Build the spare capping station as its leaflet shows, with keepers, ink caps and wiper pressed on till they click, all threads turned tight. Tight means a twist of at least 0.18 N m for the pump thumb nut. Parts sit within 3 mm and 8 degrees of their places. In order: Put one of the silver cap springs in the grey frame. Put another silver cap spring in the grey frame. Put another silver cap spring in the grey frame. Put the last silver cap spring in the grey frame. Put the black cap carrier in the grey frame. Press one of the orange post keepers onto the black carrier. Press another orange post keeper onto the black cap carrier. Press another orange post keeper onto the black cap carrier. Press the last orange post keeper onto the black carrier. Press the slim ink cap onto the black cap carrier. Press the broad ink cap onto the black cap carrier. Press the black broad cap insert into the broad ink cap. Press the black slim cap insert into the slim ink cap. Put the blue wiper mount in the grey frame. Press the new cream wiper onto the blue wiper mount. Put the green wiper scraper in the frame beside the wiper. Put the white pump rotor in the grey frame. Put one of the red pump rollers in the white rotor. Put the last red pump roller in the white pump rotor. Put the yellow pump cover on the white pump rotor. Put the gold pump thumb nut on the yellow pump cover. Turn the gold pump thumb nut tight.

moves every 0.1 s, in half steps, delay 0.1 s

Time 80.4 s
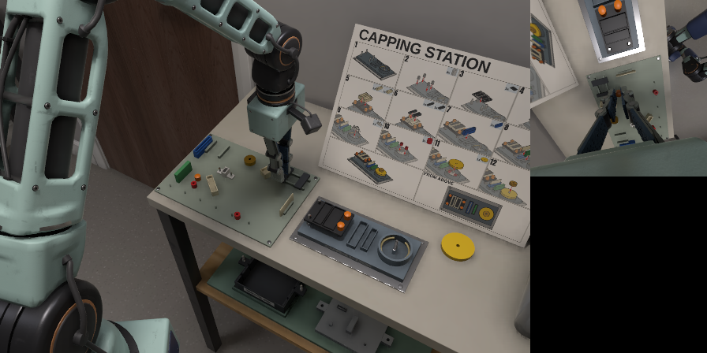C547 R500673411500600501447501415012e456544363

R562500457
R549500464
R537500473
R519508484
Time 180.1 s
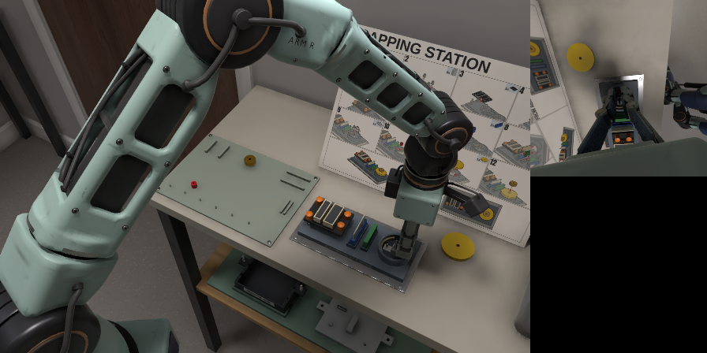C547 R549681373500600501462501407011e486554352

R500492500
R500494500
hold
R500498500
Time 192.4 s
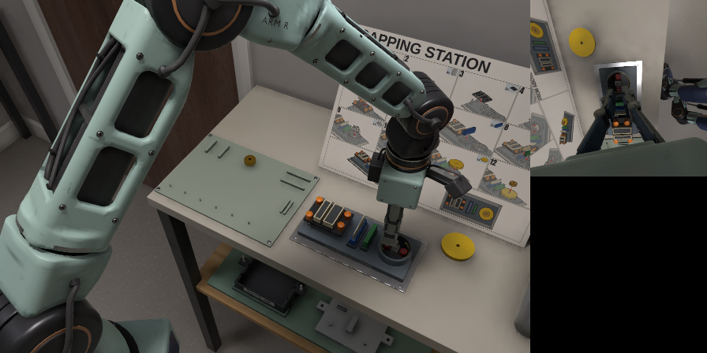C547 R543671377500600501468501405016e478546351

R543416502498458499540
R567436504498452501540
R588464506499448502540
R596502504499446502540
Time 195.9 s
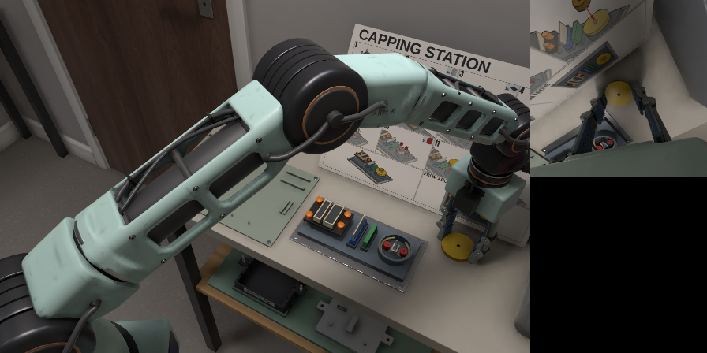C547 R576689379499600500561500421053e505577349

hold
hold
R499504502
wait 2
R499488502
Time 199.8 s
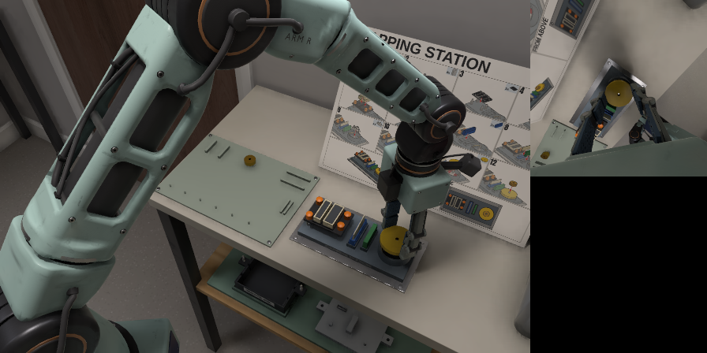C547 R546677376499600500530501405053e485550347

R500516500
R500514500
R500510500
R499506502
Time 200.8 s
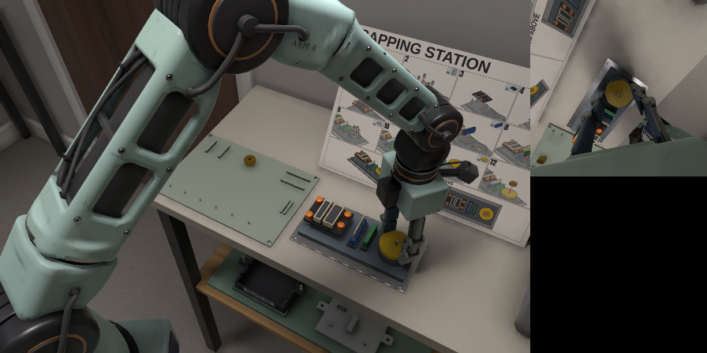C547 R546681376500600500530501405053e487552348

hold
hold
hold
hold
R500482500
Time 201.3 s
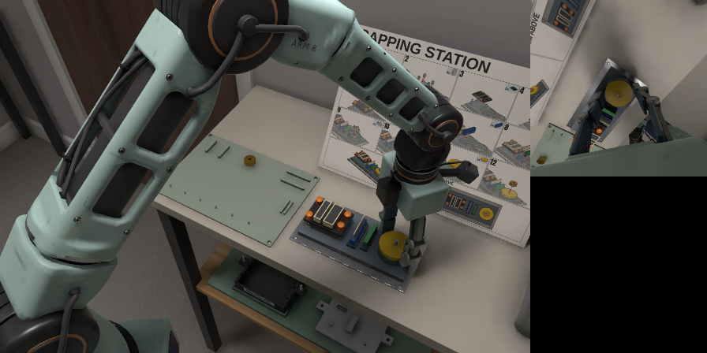C547 R546681376500600500530501405063e487552348

R495466505
R475464524500492500500
R452474547500484500500
R433486562500480500500
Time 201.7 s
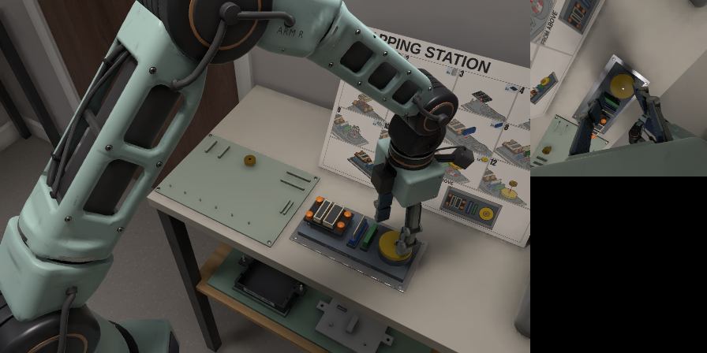C547 R540674381500600501536501407063e481547348

R427494569500476500471
R424500572500472500500
R423500574500470500500
R424500572499468502500
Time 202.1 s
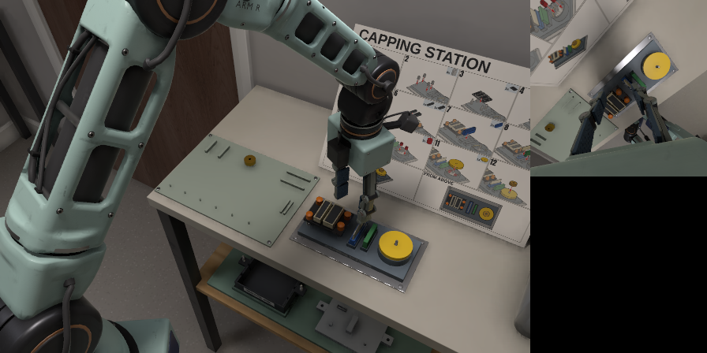C547 R523673396500600501554501416044e473545353

R424500572499468502500
R424500572502468501500
R423500574502466501500
R424500572500466500500
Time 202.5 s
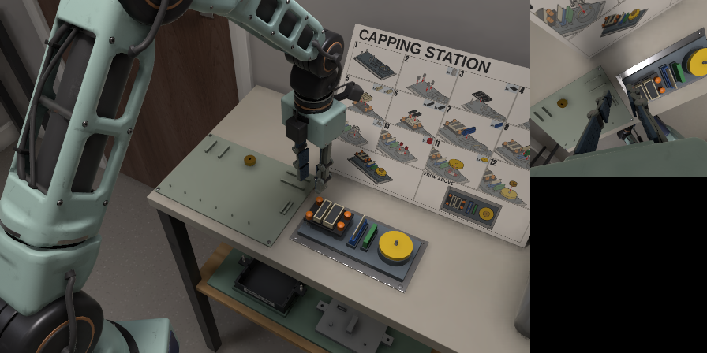C547 R507673412499600501573501432034e467545359

R423502574500468500500
R423500574500470500500
R424500572499472502500
R432508566501476502500
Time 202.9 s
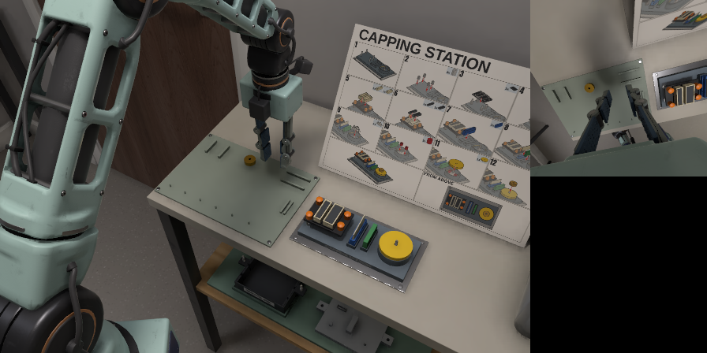C547 R489673428499600500587501451034e460549366

R441516556502480501500
R458526540502486501500
R475530524502492501500
R491528510502496501500
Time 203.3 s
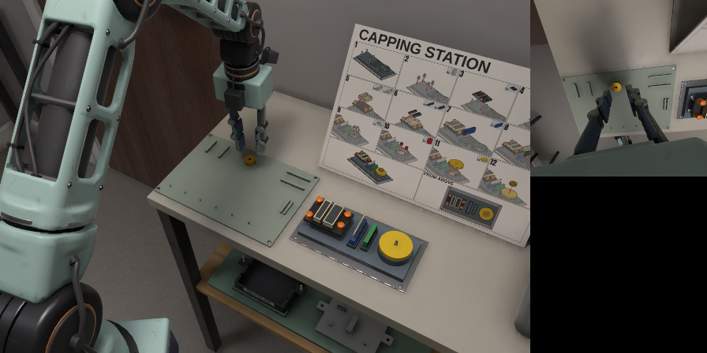C547 R479678437499600500592501461034e458553372

R497522503
R500514500
R501508498500500500500
R501504498
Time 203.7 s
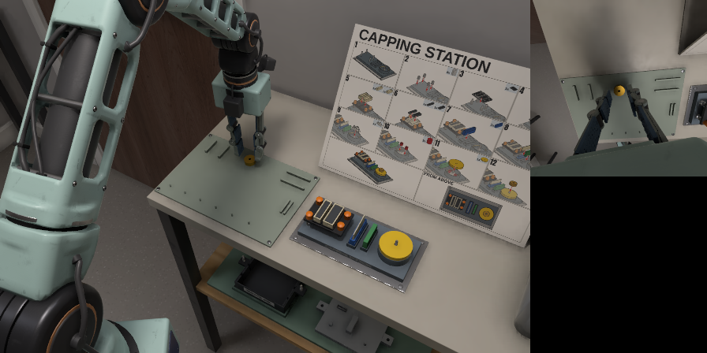C547 R479682438499600500593501462034e458555374

hold
hold
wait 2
R500510500
R500520500
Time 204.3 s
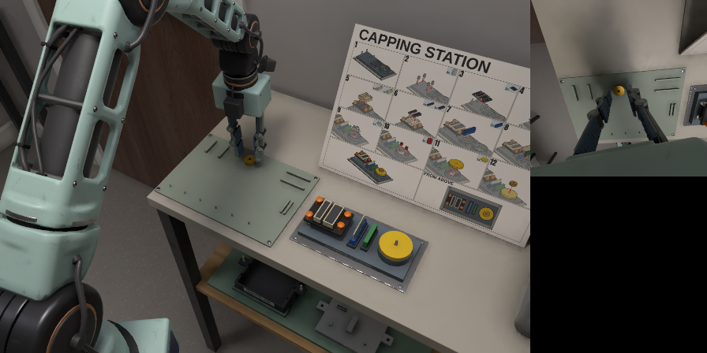C547 R479682438499600500593501462034e458556374

R502520501
R501514502
R500510500
R500508500
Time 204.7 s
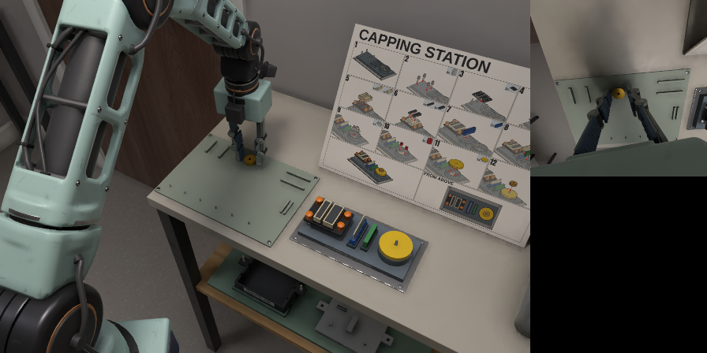C547 R479686438499600500593501462034e459558375

R500504500
hold
R500500500500500500482
hold
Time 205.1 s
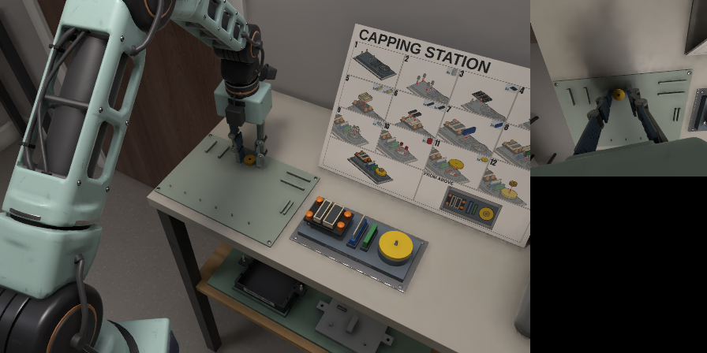C547 R479687438499600500593501462034e459558376

hold
hold
hold
hold
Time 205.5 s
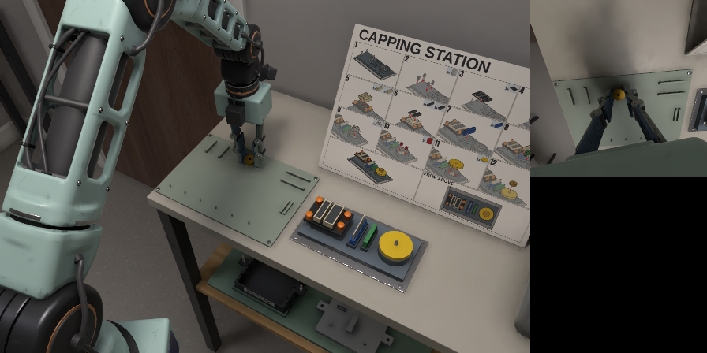C547 R479687438499600500593501462025e459558376

R500482500500498500500
R503462497500494500500
R515442483500486500500
R531434469500480500500
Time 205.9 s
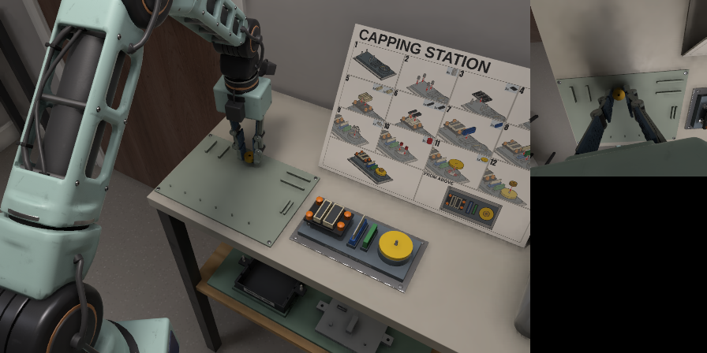C547 R480681437499600501594501465025e459553372

R553446450500472500500
R568472436499466502500
R576490428498464501500
R577498426498462499500
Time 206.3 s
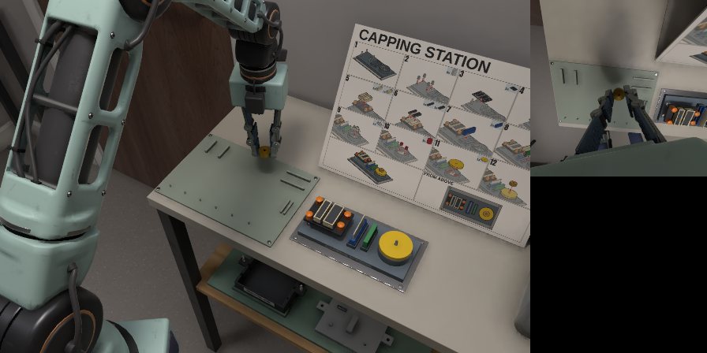C547 R492672425498600501599502487025e466547361

R577500426498458499500
R579500426500456500500
R579500424500458500500
R577500426500458500500
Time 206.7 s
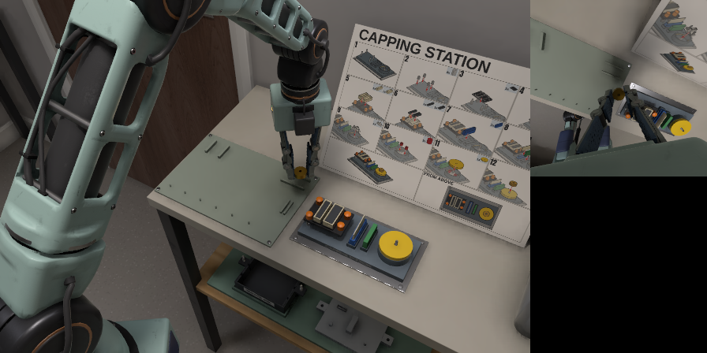C547 R510672409499600500598501519025e476545351

R577500426498458499500
R579500424498458499500e545504448
R579500424500462500500e544506446
R576500428500466500500
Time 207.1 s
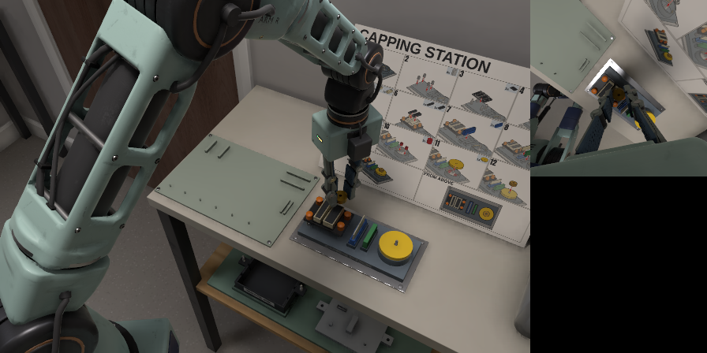C547 R527672393499600499587502549025e485546340

R568500436500470500500
R562500440501474498500
R549500451499482498500
R536500466498490499500
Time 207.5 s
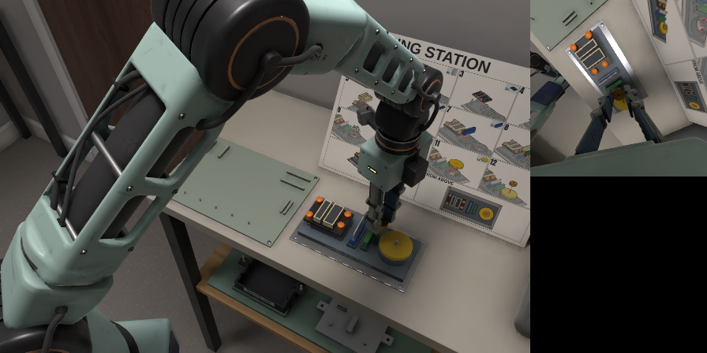C547 R542672379499600500575501566025e491548332

R519508483500494500500
R506514493
R500512500
R499506502
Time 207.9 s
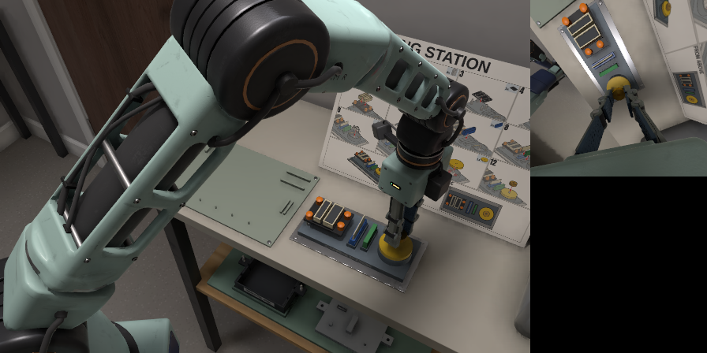C547 R545674376499600500572501569025e493549331

R499504502
hold
R500500500
hold
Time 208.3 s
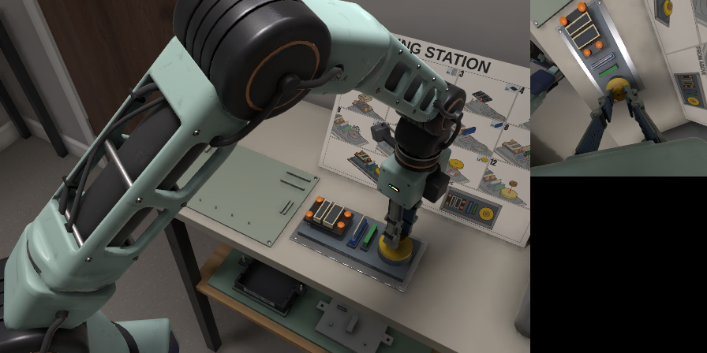C547 R545675376499600500572501569025e494550331

hold
R500502500
R500506500
R500508500
R500508500
hold
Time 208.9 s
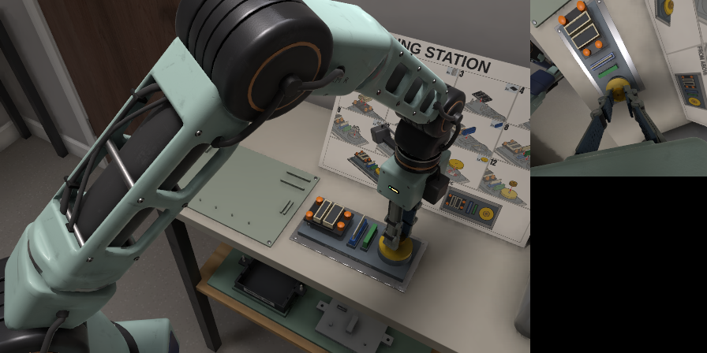C547 R545676376499600500572501569025e494550332

hold
hold
R500504500
R500508500
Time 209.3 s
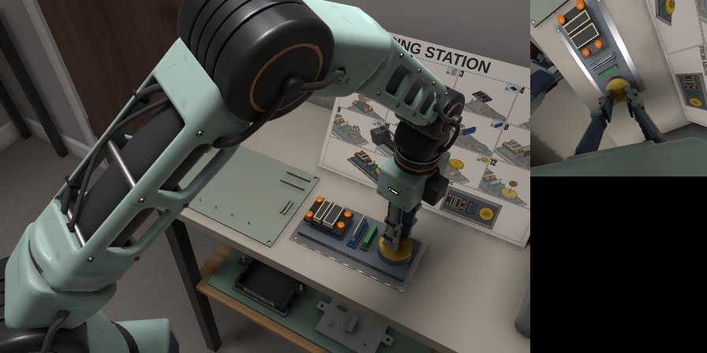C547 R545677376499600500572501569025e494550332

R500508500
hold
R500504500
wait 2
R500504500500542500500
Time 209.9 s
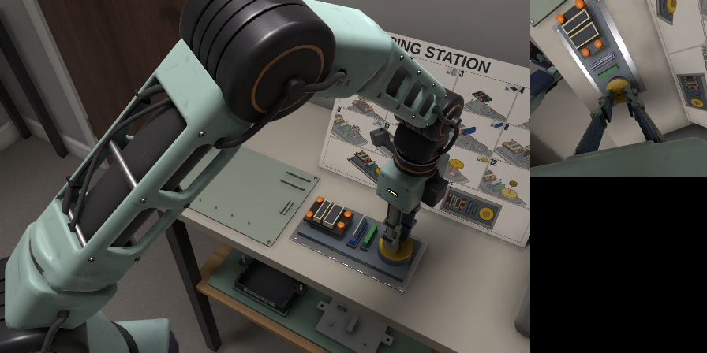C547 R545677376499600500572501569025e495551332

R502504501500582500500
R501504502500596500500
R500504500498598499500
R500504500498598499500
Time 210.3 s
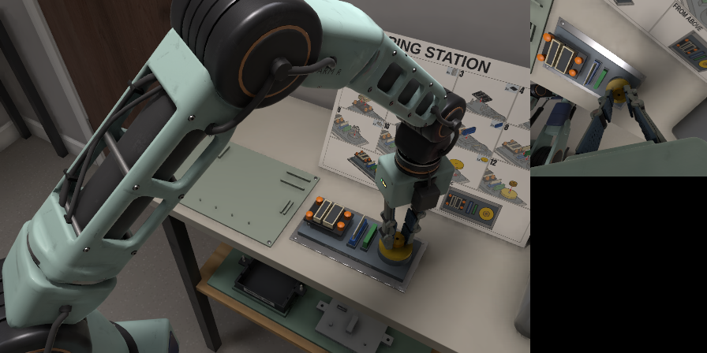C547 R546677376499600500600501510025e492550337

R500504500500600500500
R500504500500600500500
R500504500498600499500
R500504500498600499500
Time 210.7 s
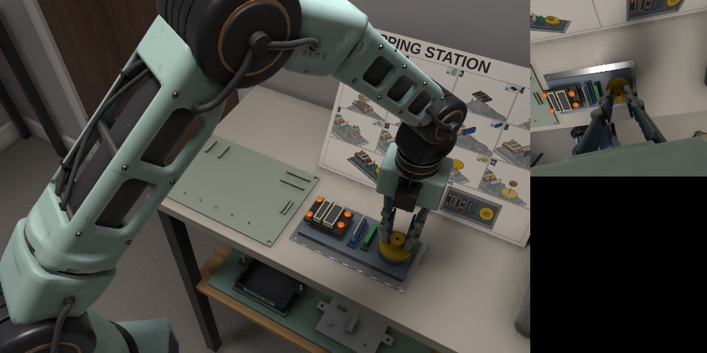C547 R546677376499600501580501440025e488550343

R500504500500600500500
R500504500500598500500
R500502500498600499500
R500504500498598499500
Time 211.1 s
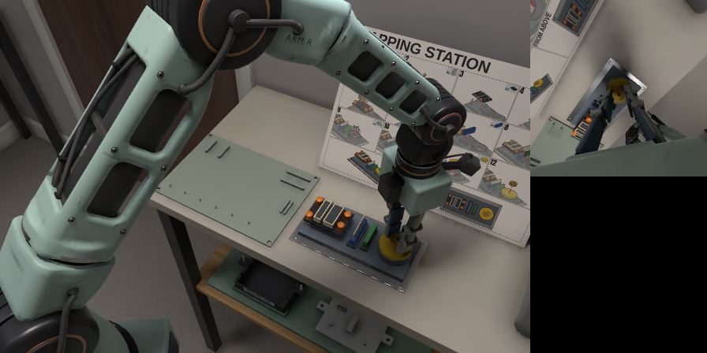C547 R546677376499600501517501401025e484550349

R500504500498596499500
R500504500498598499500
R500504500498598499500
R498504499500600500500
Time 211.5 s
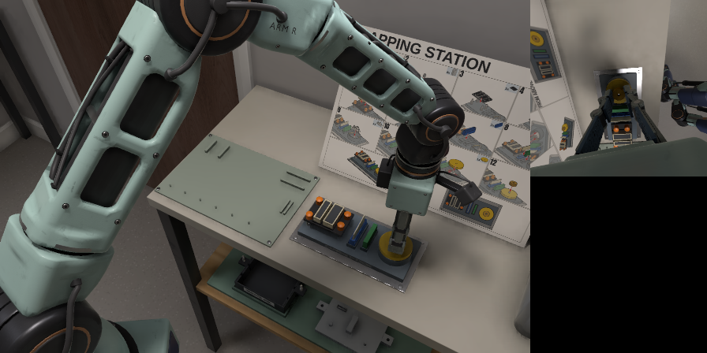C547 R546677375500600501447501415025e481552356

R498504499500600500500
R498504499498598499500
R498504499498598499500
R498504501498598499500
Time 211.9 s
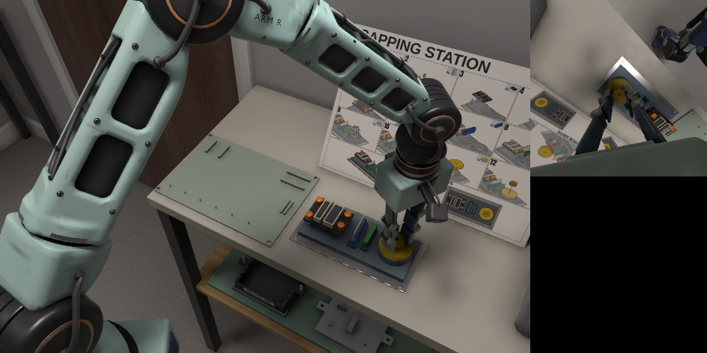C547 R546677375500600501403501474025e477554362

R498504501500596500500
R498504501500596500500
R499504502498592499500
R499504502498558499500
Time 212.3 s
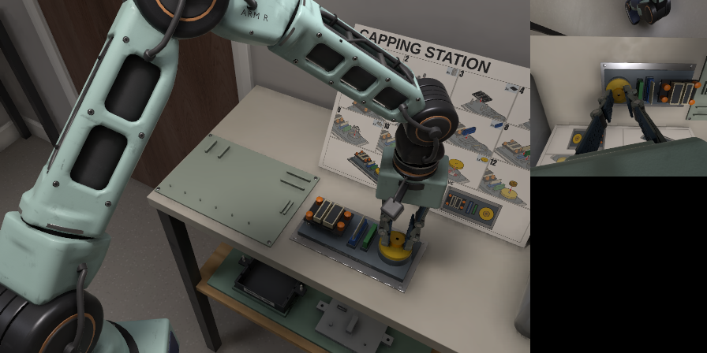C547 R546677375501600500410501544025e473558368

R499504502500522500500
R499504502500504500500
hold
R499504502500500500510
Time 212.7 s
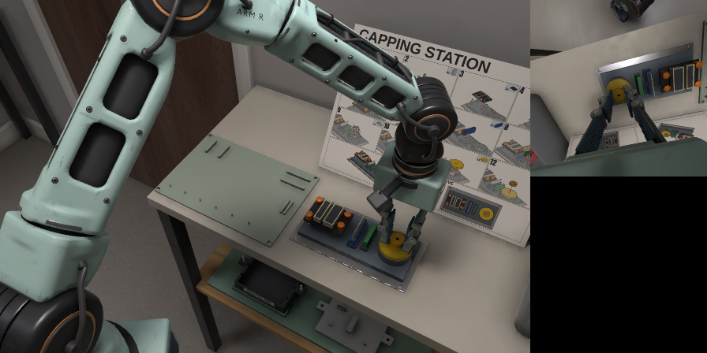C547 R546677375501600500415501552025e472559369

R499504502500500500505
hold
hold
R500500500500492500500
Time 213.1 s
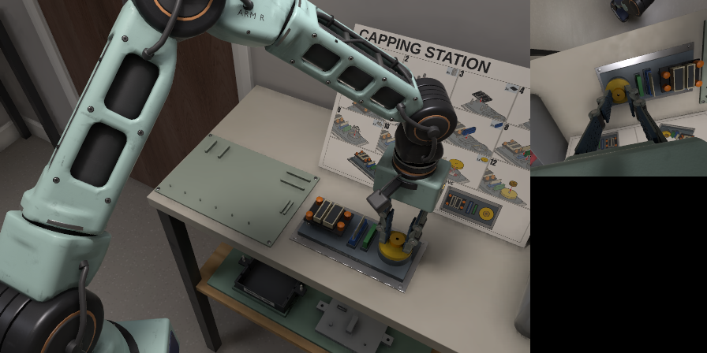C547 R546678375501600500415501552030e473559369

R501498498500456500500
R501496498500416500500
R502498499500402500500
R502500501500398500500
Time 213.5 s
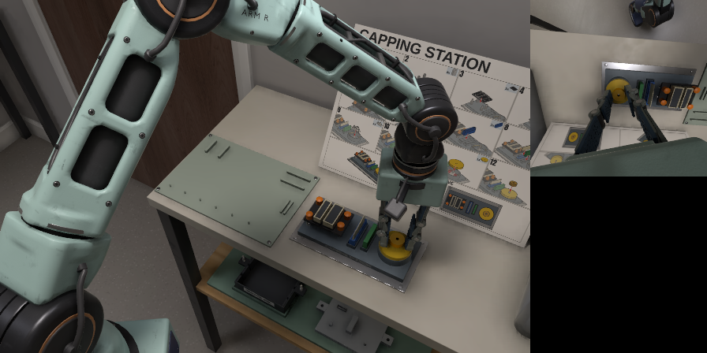C547 R546677375501600500400501503030e475556365

R502500501500396500500
R502500501500396500500
R502500501500396500500
R500500500499398502500
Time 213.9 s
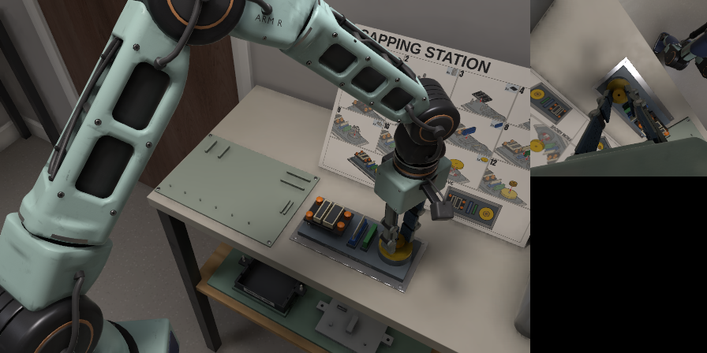C547 R546678375501600500428501431030e479553358

R500500500499398502500
R502500501502398501500
R502500501502398501500
R498500499499398502500
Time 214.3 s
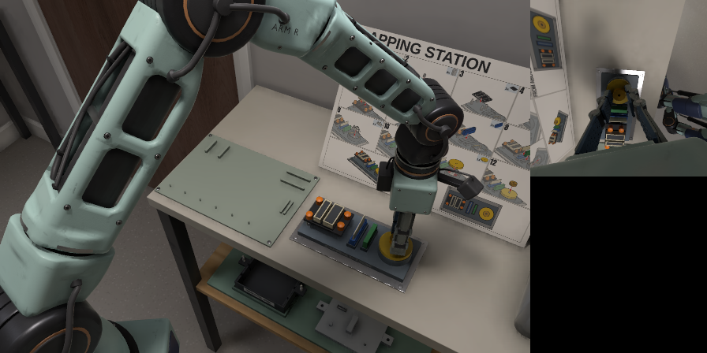C547 R546678375500600501497501400030e483551351

R498500501499398502500
R499500502502398501500
R499500502502396501500e522496465
R499500502500398500500
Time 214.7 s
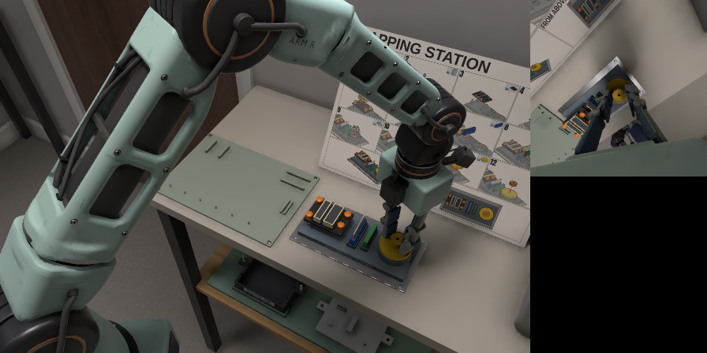C547 R546678376499600501569501428030e487550345

R499500502500398500500
R500500500500398500500
R500500500500398500500
R498500499502400501500
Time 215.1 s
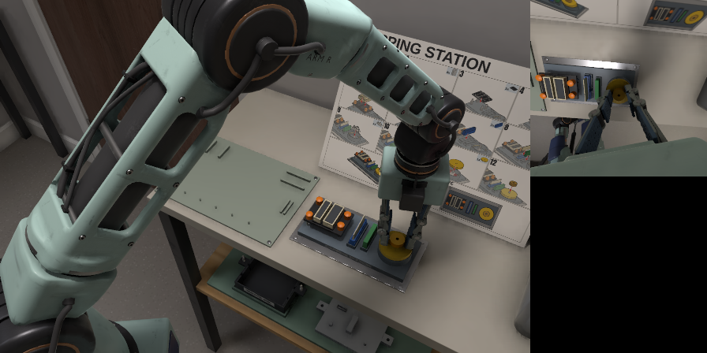C547 R546678376499600500600501498030e491550339

R498500499501398502500
R500500500500396500500
R500502500500396500500
R498502499500398500500
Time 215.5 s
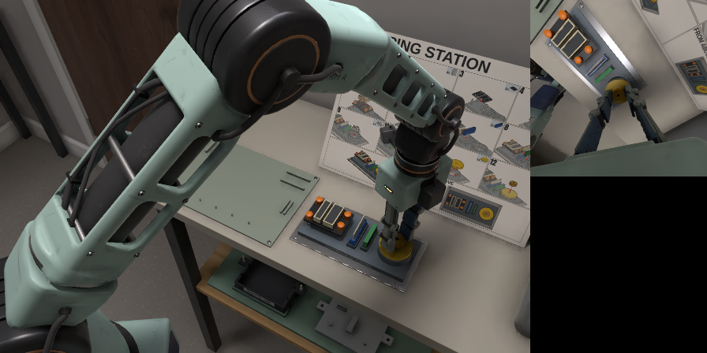C547 R545678376499600499573501569030e495551333

R501500498500396500500
R501500498500398500500
R501500498502400501500
R500500500502406501500
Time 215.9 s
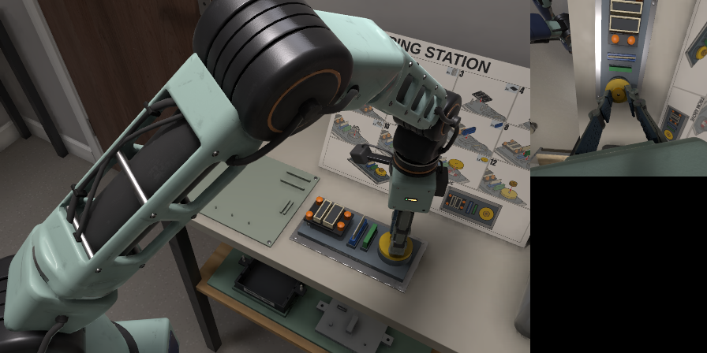C547 R545678376500600499503501600030e498552326

R498500499500440500500
hold
R500500500500498500500
R502500499500500500486
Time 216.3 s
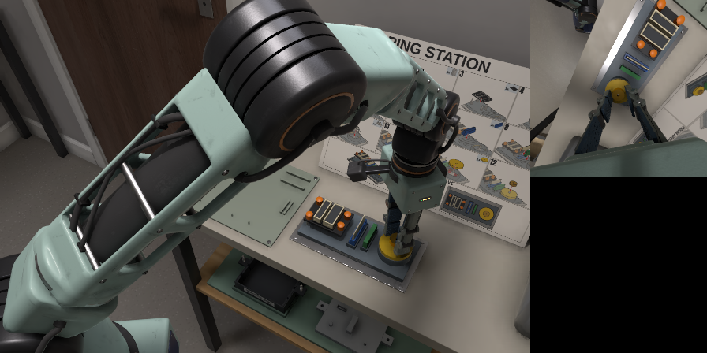C547 R545678376500600499476501597030e499553324

hold
R500500500
hold
hold
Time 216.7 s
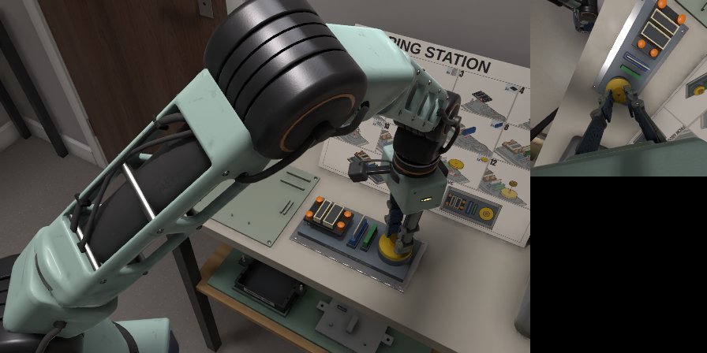C547 R545678376500600499476501597025e499553324

hold
R500500500500508500500
R499500502500544500500
R499502502500582500500
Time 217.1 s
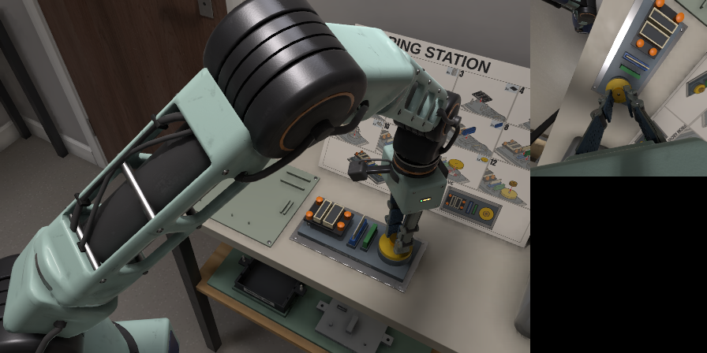C547 R545678376500600499490501599025e499553325

R499502502500600500500
R499502502500604500500
R499502502500602500500
R499502504500604500500
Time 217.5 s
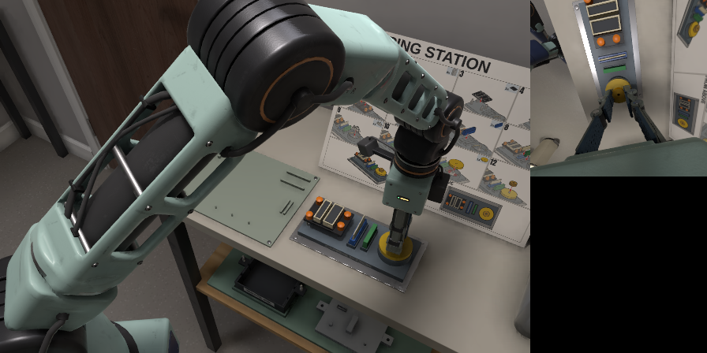C547 R545678376499600500562501578025e495551332

R499502504500604500500e487498523
R499502504500602500500
R499502504500602500500
R499502502498604499500
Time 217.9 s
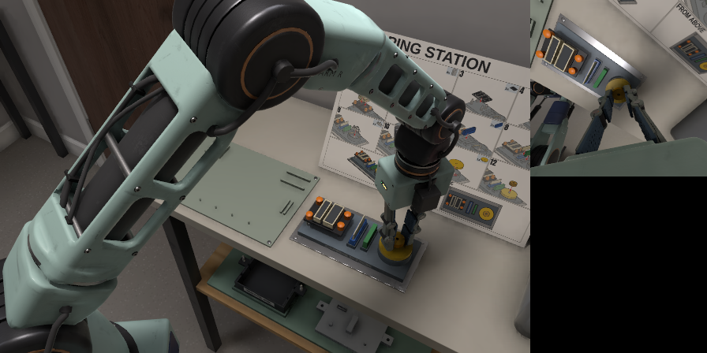C547 R546678376499600500599501511025e492550337

R501502502500602500500
R501502502500602500500
R501502502500602500500
R501500502500604500500
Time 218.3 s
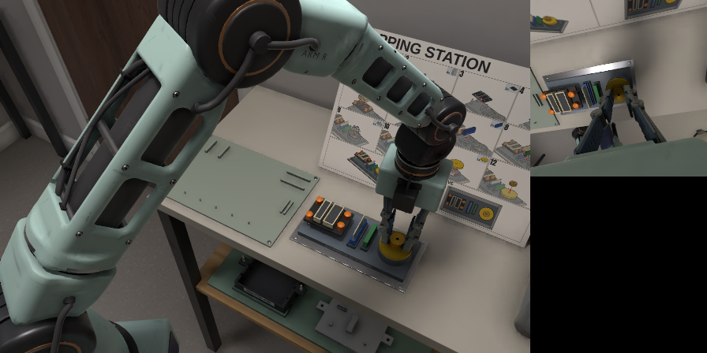C547 R546678376499600501578501438025e488550343

R502500501500604500500
R502500501498604499500
R502500501498604499500
R502500501498602499500
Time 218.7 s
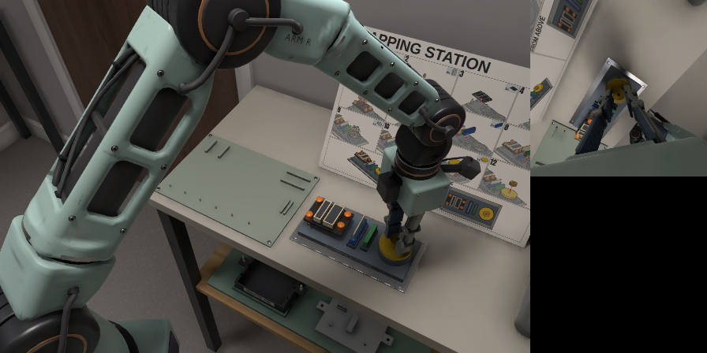C547 R546678375499600501510501401025e484551350

R502500499499602498500
R502500499499602498500
R502500499499602498500
R501500498498602499500
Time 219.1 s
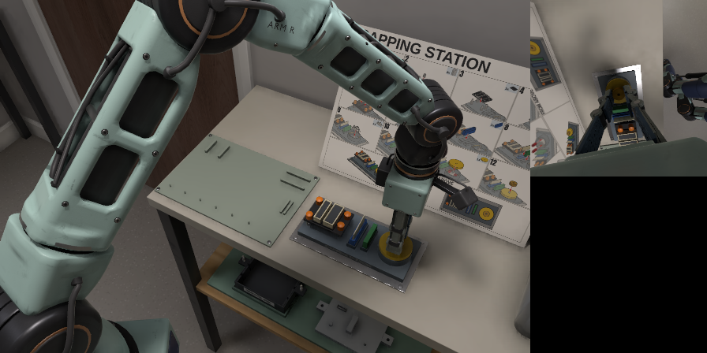C547 R546678375500600501438501422025e480552357

R501500498498604499500
R501500498498604499500
R501500498498604499500
R501500498498602499500
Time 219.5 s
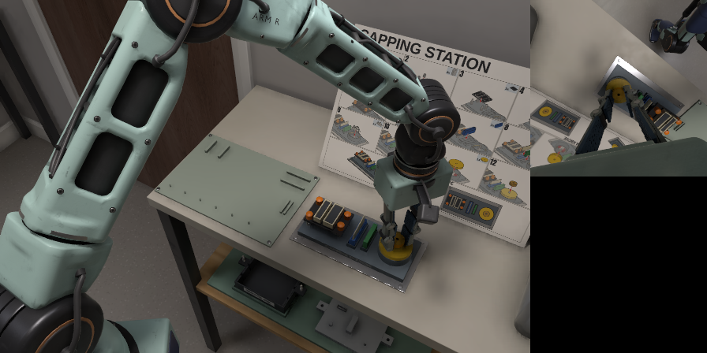C547 R546678375500600500401500489025e476555363

R499500498498602499500
R499500498500596500500
R499500498500560500500
R499498498498522499500
